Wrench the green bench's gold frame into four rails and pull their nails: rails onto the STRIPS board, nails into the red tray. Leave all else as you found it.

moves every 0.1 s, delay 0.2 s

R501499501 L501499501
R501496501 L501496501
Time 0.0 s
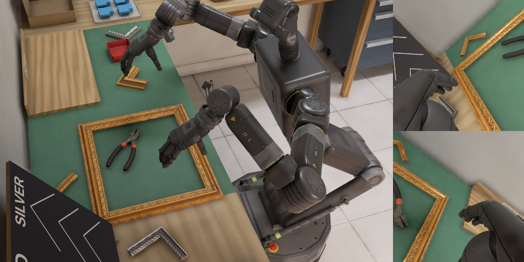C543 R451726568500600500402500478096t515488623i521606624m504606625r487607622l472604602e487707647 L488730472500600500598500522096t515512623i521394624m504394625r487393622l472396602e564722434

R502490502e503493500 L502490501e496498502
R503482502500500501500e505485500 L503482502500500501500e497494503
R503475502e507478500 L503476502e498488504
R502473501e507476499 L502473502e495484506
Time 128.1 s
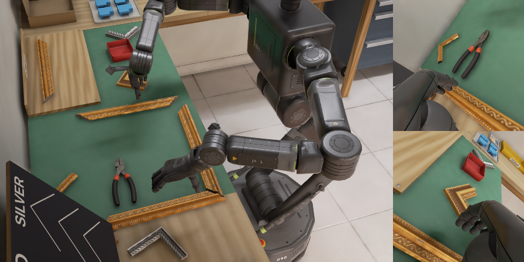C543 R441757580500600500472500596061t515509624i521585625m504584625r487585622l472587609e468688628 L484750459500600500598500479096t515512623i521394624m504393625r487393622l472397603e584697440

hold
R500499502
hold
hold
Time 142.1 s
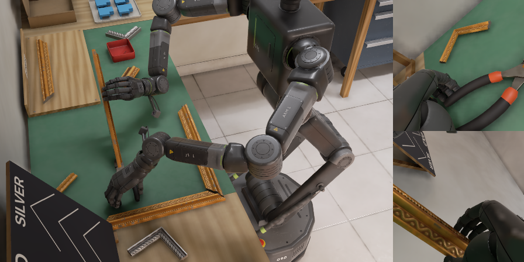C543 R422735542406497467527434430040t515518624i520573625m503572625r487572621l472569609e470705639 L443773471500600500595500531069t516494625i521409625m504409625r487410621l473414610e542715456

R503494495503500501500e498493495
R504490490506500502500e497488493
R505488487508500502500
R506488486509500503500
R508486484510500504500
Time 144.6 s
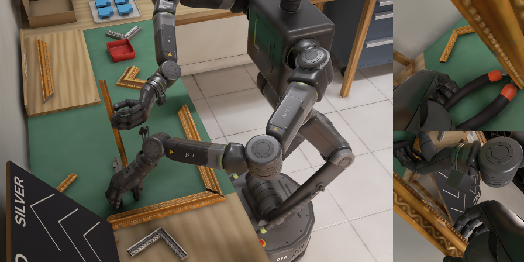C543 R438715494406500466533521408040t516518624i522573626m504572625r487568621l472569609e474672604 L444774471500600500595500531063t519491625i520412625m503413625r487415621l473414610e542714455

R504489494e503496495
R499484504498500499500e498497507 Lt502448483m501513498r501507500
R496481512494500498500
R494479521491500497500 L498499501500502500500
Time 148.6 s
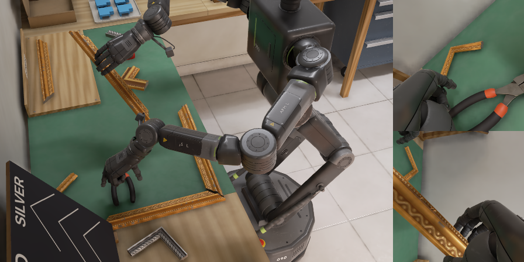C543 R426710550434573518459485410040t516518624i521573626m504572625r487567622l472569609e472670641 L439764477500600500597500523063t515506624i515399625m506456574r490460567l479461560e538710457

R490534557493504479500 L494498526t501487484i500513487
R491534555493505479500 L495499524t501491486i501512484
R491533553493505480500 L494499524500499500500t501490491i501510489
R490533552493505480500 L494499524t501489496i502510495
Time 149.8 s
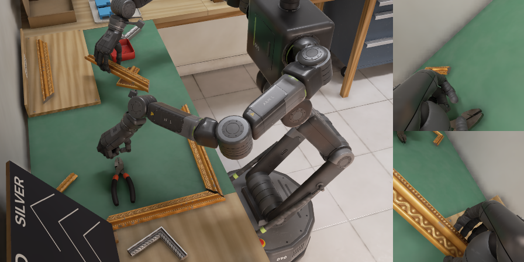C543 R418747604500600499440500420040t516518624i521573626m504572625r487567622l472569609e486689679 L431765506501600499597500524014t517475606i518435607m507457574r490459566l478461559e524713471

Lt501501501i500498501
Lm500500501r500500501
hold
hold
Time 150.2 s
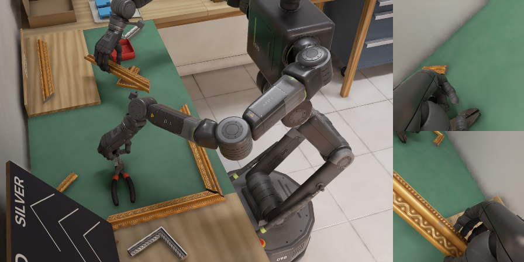C543 R418747604500600500440500420040t515518624i521573626m504572625r487567621l472569609e486688679 L431767506501600499597500524011t517472606i518435608m506457574r490460566l479461559e524714471

hold
R501498498 L502499498
hold
L502499498
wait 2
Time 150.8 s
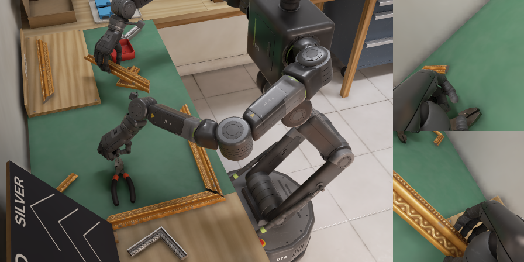C543 R418746604500600500440500420040t515518624i521573626m504572625r487567621l472569609e485688679 L431767505500600499597500524011t518472607i518435608m506457574r490460566l479461560e524714471

L502505500
L503511499501500501500
L503514499
L502512499
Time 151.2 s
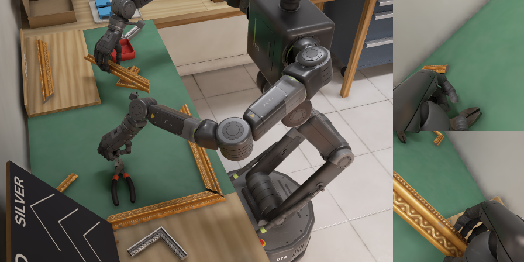C543 R418746604500600500440500420040t515518624i521573626m504572625r487567621l472569609e485688679 L432768505500600499597500524011t518472607i518435608m506457574r490460566l479461560e524714471

L501507500
L501502500
hold
Rr501497499
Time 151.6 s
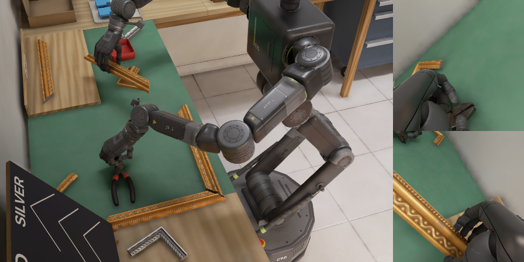C543 R418746604500600500440500420040t515518624i521573626m504572625r487567621l472569609e485688679 L432773505500600500597500524011t518472607i518435608m506457574r490460566l479461560e525717471

Lt500497500i500503500
Lt500495500i500505500
Li501505500
Li501505500
Lt500498500i501505500
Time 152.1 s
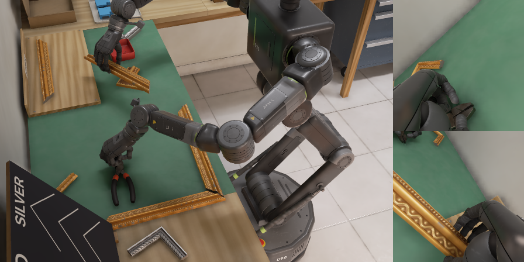C543 R418746604500600500440500420040t515518624i521573626m504572625r488567621l472569609e485688679 L432773505500600500597500524008t518470607i518437608m506457574r490460566l479461560e525717471

Lt500498500i500505500
Lt500497500i500505500
Lt500497500i500505500
Lt500497499i501504499
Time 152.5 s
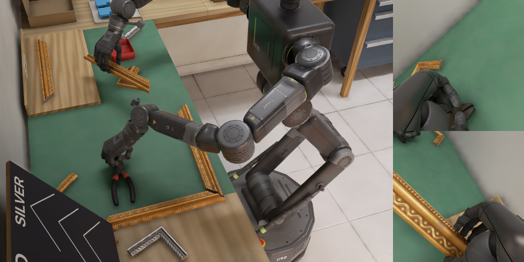C543 R418746604500600500440500420040t515518624i521573626m504572625r488567621l472569609e485688679 L432773505500600500597500524001t518466607i519443608m506457574r490460566l479461560e525717471

Lt500497499
Lt500497500
Lt500501500
Lt500499499i500502499m500500499r500500499l500500499
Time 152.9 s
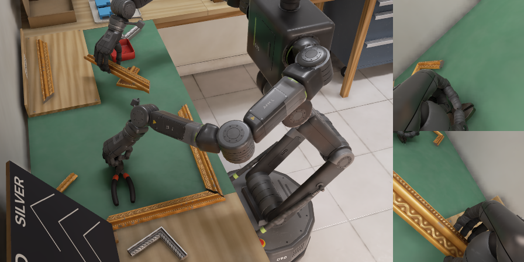C543 R418746604500600500440500420040t515518624i521573626m504572625r488567621l472569609e485688679 L432773505500600500597500524000t518463606i520448608m506457574r490460566l479461560e525717471

Lm500500497r500500497l500500498
Lt500498499i500502499l500500497
Lt500498499i500502499m500500497r500500497
L501496500m500500497l500499498
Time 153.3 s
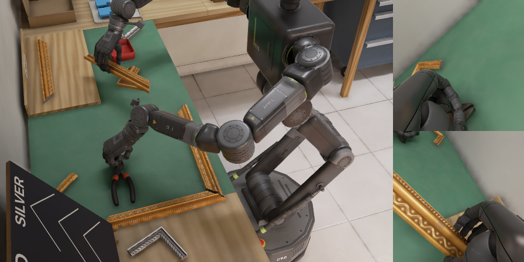C543 R418746604500600500440500420040t515518624i521573626m504572625r488567621l472569609e485688679 L432773505500600500597500524000t518462606i519449607m506457573r490460565l479461559e525717471

L501493500r500499498
Rt504540486i499475492m500489497r500498500 L501491499i500502499l500499499
L502491499t500498499m500500499r500499499
L502490499r500499499l501500499
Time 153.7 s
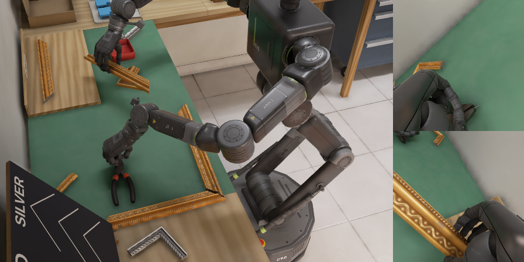C543 R418746604500600500440500420040t515518624i521573626m504572625r488567621l472569609e485688679 L432772505500600500597500524000t518461606i519450607m506457569r490460562l478460556e525717471

L501487499t500497499m500499498r500499498
L501483499i501503499l500500498
L501481500t501496499m500500498r500500498l500499498
L501487500t500498499i500501499m500500499l500500499
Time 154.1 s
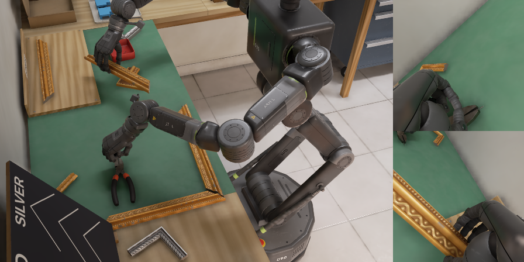C543 R418746604500600500440500420040t515518624i521573626m504572625r487567621l472569609e485688679 L432768505500600500597500524000t517461606i519450607m506456568r490458560l479460555e525715470

Lm500501500r499500500l500500501
Lm500500501r500500501
hold
L501500500m500500501r500500501
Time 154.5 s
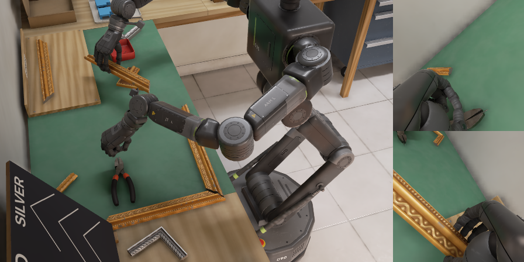C543 R418746604500600500440500420040t515518624i521573626m504572625r487567621l472569609e485688679 L432763505500600500597500524000t517461606i519449607m506456566r490458559l478459553e525713470

L500506506
L498513513
L497517516e492506512
L497517514
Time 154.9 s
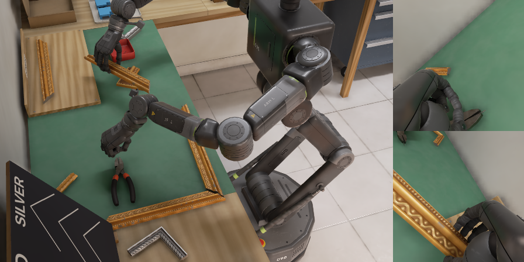C543 R418746604500600500440500420040t515518624i521573626m504572625r487567621l472569609e485688679 L432765507500600500597500524000t517461606i519449607m507456567r490458560l478459554e524714471

L498515509
L500514504
L501513500
L502513499
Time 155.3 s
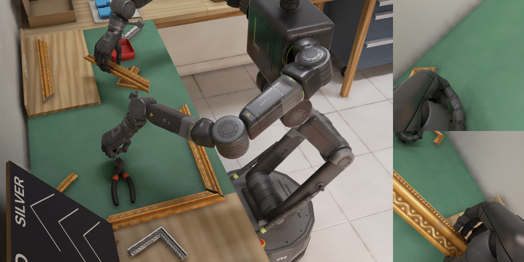C543 R418747604500600500440500420040t515518624i521573626m504572625r487567621l472569609e485689679 L430772512500600500597500524000t517461606i519449607m507456567r490458560l478459554e522716475

L502508497
L502502494
L503499493
L503499493
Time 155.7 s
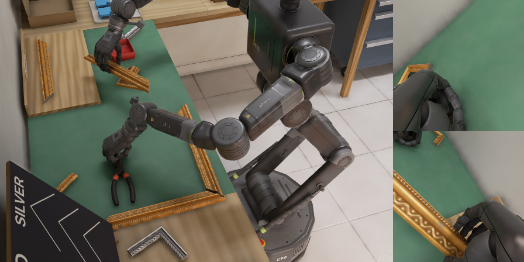C543 R418746604500600500440500420040t515518624i521573626m504572625r487567621l472569609e485689679 L430777512500600500597500524000t517461606i519449607m507456567r490458560l478459554e522719476

L502499495
L502499497
hold
hold
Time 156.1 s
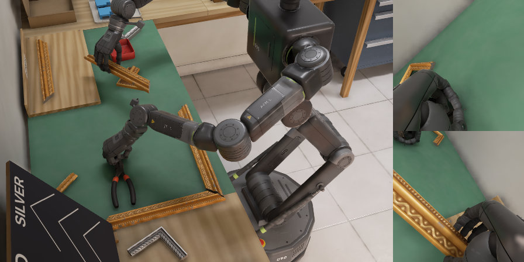C543 R418746604500600500440500420040t515518624i521573626m504572625r487567621l472569609e485689679 L431777510500600500597500524000t517461606i519449607m507456567r490458560l478459554e523719475

Lt500499499m500500501
L501498500t500501500i500498500m500500502r500501502l501500501
L500498501t500506502i499491501m500501503r500502503l500500502
Lt500509502i498487501m500501504r500501505l500500503
Lr500500504
L501499500t500504499m500500502r500500502l500500502
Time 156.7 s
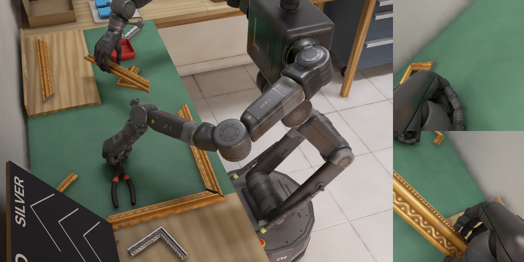C543 R418746604500600500440500420040t515518624i521573626m504572625r487567621l472569609e485689679 L431777510500600500597500524000t517463606i519446607m507457569r490460562l479459555e523719475

L501501500m500499502r500500501
L501504500t500500499l500501501
Li500501500l501501501
hold
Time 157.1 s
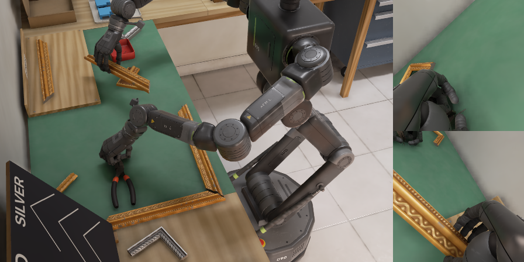C543 R418746604500600500440500420040t515518624i521573626m504572625r487567621l472569609e485689679 L430777510500600500597500524008t517470606i517436608m507457573r490460566l478460558e523719475

hold
hold
Lt500498500i500503500
Lt500495500i501505500
Li501505500
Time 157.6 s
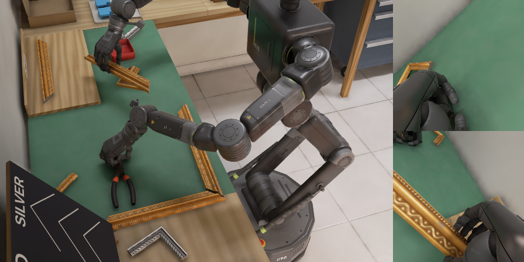C543 R418746604500600500440500420040t515518624i521573626m504572625r487567621l472569609e485689679 L430778510500600500597500524008t517470606i518437608m507457574r490460566l479460559e523720476

Li500505500
Li500505500
Lt500499500i500505500
Lt500498500i500505500
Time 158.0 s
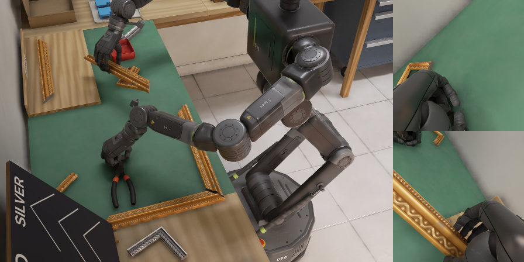C543 R418746604500600500440500420040t515518624i521573626m504572625r487567621l472569609e485689679 L430778510500600500597500524000t517465606i518443608m507457574r490460566l479460559e523720476

Lt500497500i500504500
Lt500497500
Lt500496500i500501500
Lt500496500
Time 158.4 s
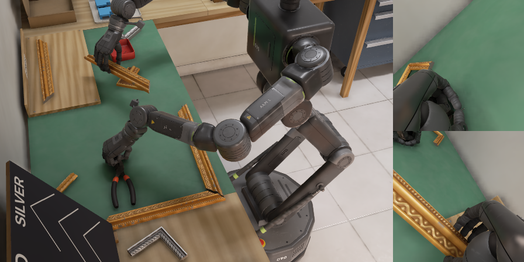C543 R418746604500600500440500420040t515518624i521573626m504572625r487567621l472569609e485689679 L430778510500600500597500524000t517462606i519448608m507457574r490460566l479460559e523720476

Lt500496500
Lt501499498i501503498
Lt501497497i501505497m500500497r500500497l500500498
hold
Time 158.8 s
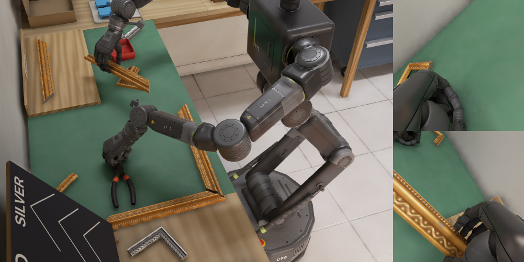C543 R418746604500600500440500420040t515518624i521573626m504572625r487567621l472569609e485689679 L430778510500600500597500524000t517460607i519448608m507457574r490460566l479460559e523720476

L501499500m500500497r500500497l500500497
L501499503m500500497r500500497
L500499506m500500497r500500497l501499498
L499499507m500500497r500500497l501499498
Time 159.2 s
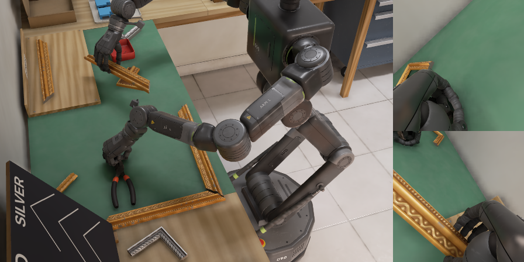C543 R418746604500600500440500420040t515518624i521573626m504572625r487567621l472569609e485689679 L430778510500600500597500524000t518461606i519450607m507457570r490460563l479460556e523720476

L499498506m500500497l500499498
L500496505m500500497r500499498l500500498
L500494503m500499498l500499498
L500491501
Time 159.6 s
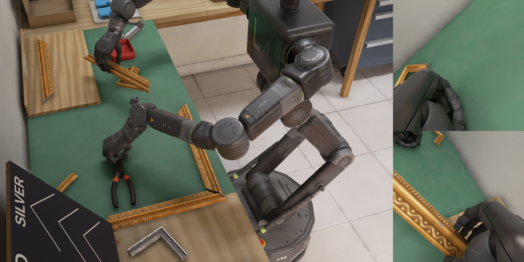C543 R418746604500600500440500420040t515518624i521573626m504572625r487567621l472569609e485689679 L430778513500600500597500524000t518461606i519450607m507456566r490460559l479459554e522720477

L501490501r499499499
L501490501
L501490500r500499499
L501486500e497491498
